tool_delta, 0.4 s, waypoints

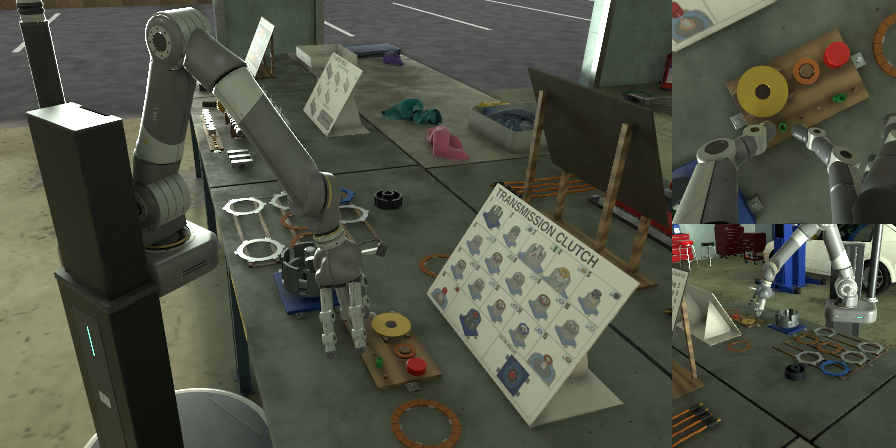R 50 696 961, 33 94 -8, -23 0 -97, 20, tips 0 -23 176, 30 124 157, 0 20 178, -30 124 157. Base. Camera 1601, 0 45 89, 100 0 0

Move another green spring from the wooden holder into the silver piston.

R495499515500500500501t500500500i500500500m500500500r500500500 B500500500
